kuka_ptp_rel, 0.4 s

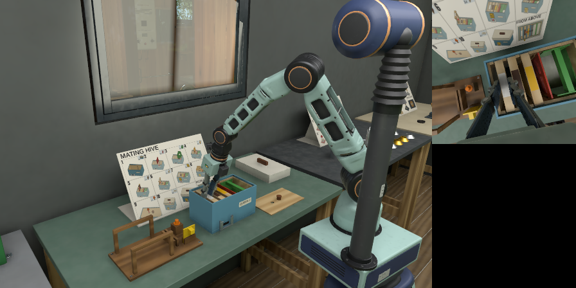R joints -51 28 -25 112 9 24 15, 507 241 138, 33 5 -94, 15 -99 0, 21. Torso joints 404. Base. Camera -487 840 760, 79 -51 -34, -53 -85 1

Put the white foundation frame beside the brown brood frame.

PTP_REL {A1 -0.04, A2 0.13, A3 0.01, A4 -0.03, A5 -0.02, A6 -0.13, A7 0.08}
GRIP(36.2)
